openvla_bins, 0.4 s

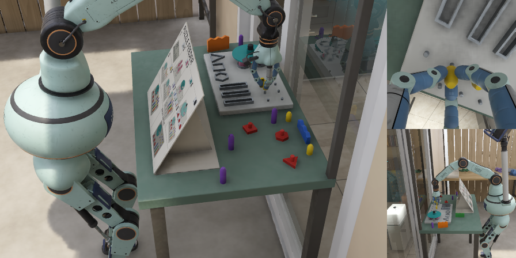R 243 -155 1627, 3 78 62, -8 -62 78, 13, tips 0 -14 146, 12 7 147, -14 7 146. Base. Camera 978, -3 -78 -63

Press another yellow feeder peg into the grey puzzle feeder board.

128 129 130 128 128 128 1 128 128 128 128 128 128 128 128 128 128 128 128
